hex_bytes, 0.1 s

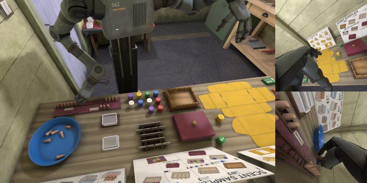R -357 659 453, -71 69 -12, -1 -18 -98, 1, tips 16 34 124, 25 60 125, 6 44 70, -13 41 62. L 441 325 615, 1 100 -1, -50 1 86, 96, tips 17 13 122, 29 -106 123, 6 -107 125, -18 -107 121. Base. Camera 1551, 0 78 62, 100 1 0

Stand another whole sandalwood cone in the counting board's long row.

82C7A781B74C67E80CFFF800800800800800800800800800800800800800800800800800800000800800800800800800800800800800800800800800800
